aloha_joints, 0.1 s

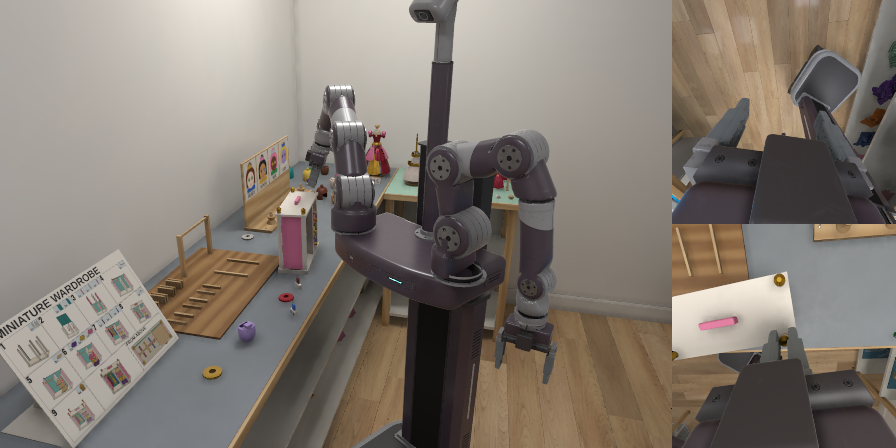R joints 120 31 15 78 18 52 -83, -133 -635 268, 18 -19 -97, -74 -67 0, 14. L joints 95 -14 74 112 0 8 -76, 43 374 107, 0 0 -100, 33 -94 1, 94. Torso joints 766. Base. Camera 989 863 867, -59 -71 -38, -77 64 -1
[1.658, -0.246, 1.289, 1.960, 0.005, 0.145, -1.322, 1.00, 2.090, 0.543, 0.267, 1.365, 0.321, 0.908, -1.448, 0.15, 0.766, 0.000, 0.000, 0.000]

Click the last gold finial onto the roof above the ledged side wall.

[1.657, -0.246, 1.289, 1.960, 0.005, 0.144, -1.322, 1.00, 2.106, 0.557, 0.266, 1.351, 0.317, 0.909, -1.461, 0.00, 0.766, 0.000, 0.000, 0.000]
